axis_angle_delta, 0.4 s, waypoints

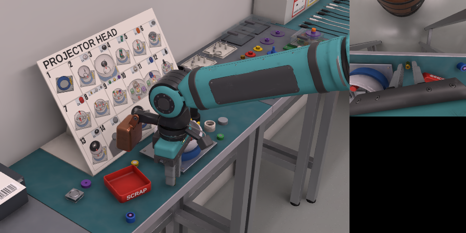R 570 158 26, 0 0 -100, -37 93 0, 23. Camera -72 837 803, 57 -61 -55, -73 -69 1

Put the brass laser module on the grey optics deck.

position: 0.0 0.0 -0.2; gripper: 0.0
